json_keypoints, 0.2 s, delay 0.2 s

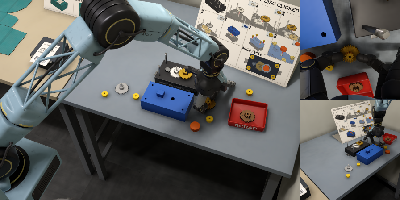R 644 -450 11, 0 0 -100, 97 -26 0, 32, tips 0 -29 158, 30 125 157, 0 26 160, -30 123 159. Base. Camera -259 -683 1291, 52 28 -80, 39 -92 -6
{"arm": {"points": [644.1, -449.9, 130.5, 618.5, -443.7, 10.6, 668.6, -456.9, 10.4], "thumb": [0.0, -28.9, 158.0], "index": [30.3, 124.6, 157.0], "middle": [0.0, 26.2, 159.8], "ring": [-30.3, 122.6, 159.0]}, "base": [0.0, 0.0, 0.000]}

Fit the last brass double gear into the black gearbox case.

{"arm": {"points": [644.2, -450.0, 129.3, 624.9, -445.4, 9.4, 662.5, -455.4, 9.2], "thumb": [0.0, -23.2, 157.9], "index": [30.3, 125.2, 157.0], "middle": [0.0, 18.8, 159.6], "ring": [-30.3, 125.3, 156.9]}, "base": [0.1, -0.1, 0.000]}
